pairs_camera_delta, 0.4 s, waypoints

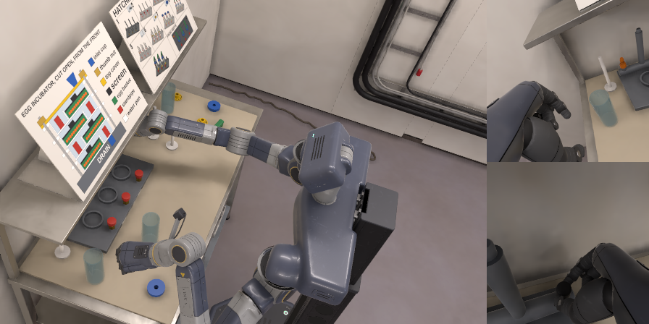R -479 -58 1833, -53 74 41, -59 -67 45, 5, tips 17 34 124, 15 63 125, 7 45 63, -10 43 56, -22 42 51. L -298 265 1350, -29 46 84, 95 22 20, 25, tips 15 -19 125, 15 -75 125, 6 -43 74, -10 -40 66, -21 -39 59. Base. Camera 2344, 17 -64 -75

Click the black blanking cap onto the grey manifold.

R: position x=+0 y=-2 z=-2 rotation rx=-0.1 ry=+0.2 rz=+0.4 grip=-5 thumb thumb_x=+1 thumb_y=+15 thumb_z=-5 index index_x=+2 index_y=-12 index_z=-4 middle middle_x=+0 middle_y=-1 middle_z=+0 ring ring_x=+0 ring_y=-1 ring_z=+0 little little_x=+0 little_y=+0 little_z=+0 | L: position x=+1 y=-1 z=+1 rotation rx=+0.0 ry=-0.1 rz=+0.0 grip=+1 thumb thumb_x=+0 thumb_y=+2 thumb_z=+0 index index_x=+0 index_y=-1 index_z=+0 middle middle_x=+0 middle_y=+0 middle_z=+0 ring ring_x=+0 ring_y=+0 ring_z=+0 little little_x=+1 little_y=+0 little_z=+0 | base forward=+0 left=+0 turn_left=+0.0
